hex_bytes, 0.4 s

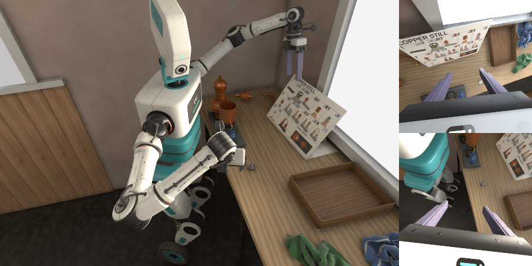R 49 646 607, 7 85 52, 99 0 -13, 108. L 414 531 1071, 8 97 -22, 14 -23 -96, 85. Base. Camera 914, -4 62 78, 100 6 0

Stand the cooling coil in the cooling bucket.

8008008008008008002727EC74C8317ED81D757978800800800
